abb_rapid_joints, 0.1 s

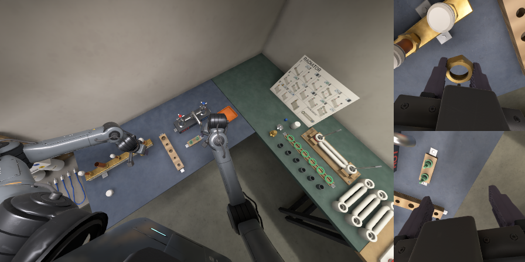R joints 19 -9 -37 84 17 -106 22, 462 33 231, 0 0 -100, 0 -100 0, 94. L joints -2 71 -40 112 -57 -33 121, 256 393 130, 0 1 -100, 20 -98 -1, 40. Torso joints 637. Base. Head 22 69. Camera 212 21 944, 34 14 -93, 37 -93 0
T_ROB_R: MoveAbsJ [19.4,-9.4,-37.4,84.1,17.1,-105.7,21.7], vmax, fine, tool0;
T_ROB_R: g_MoveTo 94.0;
T_ROB_L: MoveAbsJ [-1.5,71.1,-39.5,111.9,-57.3,-32.7,120.5], vmax, fine, tool0;
T_ROB_L: g_MoveTo 40.4;
Set_torso [637.2];
Set_base [0.0,0.0,0.0];
Set_head [21.9,68.7];

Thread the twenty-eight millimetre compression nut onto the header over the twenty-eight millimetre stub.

T_ROB_R: MoveAbsJ [19.4,-9.4,-37.5,84.0,17.1,-105.7,21.8], vmax, fine, tool0;
T_ROB_L: MoveAbsJ [-9.2,85.2,-37.0,118.6,-49.3,-24.4,131.3], vmax, fine, tool0;
T_ROB_L: g_MoveTo 30.4;
Set_head [22.0,68.7];
